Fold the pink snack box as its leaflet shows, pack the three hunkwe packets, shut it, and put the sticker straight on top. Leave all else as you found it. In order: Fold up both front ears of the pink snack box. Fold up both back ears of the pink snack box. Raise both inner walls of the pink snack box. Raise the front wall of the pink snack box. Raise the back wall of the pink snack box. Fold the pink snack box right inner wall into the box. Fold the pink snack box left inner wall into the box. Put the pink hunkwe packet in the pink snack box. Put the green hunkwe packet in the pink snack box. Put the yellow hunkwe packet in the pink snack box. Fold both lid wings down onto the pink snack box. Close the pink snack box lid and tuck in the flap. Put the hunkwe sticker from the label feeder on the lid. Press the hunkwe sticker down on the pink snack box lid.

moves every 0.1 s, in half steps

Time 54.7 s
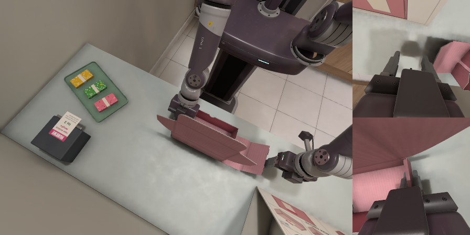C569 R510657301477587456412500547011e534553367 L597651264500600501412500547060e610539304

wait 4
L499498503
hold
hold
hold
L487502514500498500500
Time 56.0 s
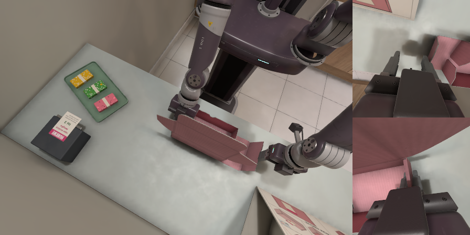C569 R510657301477587456412500547011e534553367 L590649269500600500411500545060e605537308

L445466529
L445462529
L442460531
L437466531
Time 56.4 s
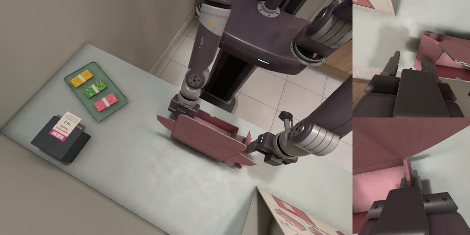C569 R510657301477587456412500547011e534553367 L577641276501600500411501546060e601532315

L434478533498500501500
L433488529493500504500
L436496525486500508500
L439506518479500512500
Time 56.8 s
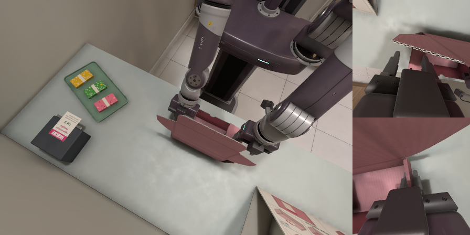C569 R510657301476587456412500547011e534553367 L564639282498600493411501546060e595530321

L447514512476500514500
L460522502472500516500
L472530495472500516500
L484536493472500516500
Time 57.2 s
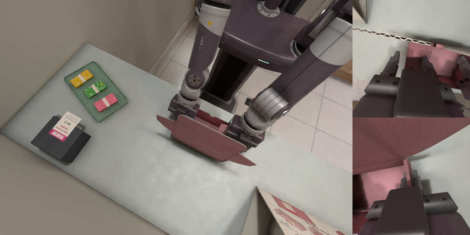C569 R510657301477587456412500547011e534553367 L556643282489596476411501545060e591532325

L492540491474500515500
L500540488476500514500
L505536485476500511500
L510532485480500509500
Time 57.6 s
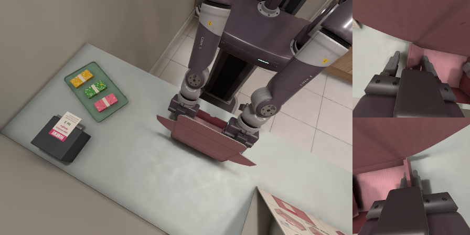C569 R510657301477587456412500547011e534553367 L555652279480589460411500545060e597545332

L509526488485500506500e528554525
L506516494
L503506498497500502500
hold
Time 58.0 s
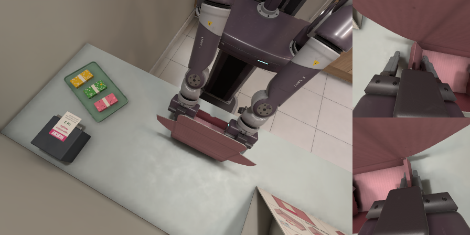C569 R510657301477587456412500547011e534553367 L556656278476586454411500546060e601552335

L502498499500500500460
L500498500499500498460
L502500499499500498463
hold
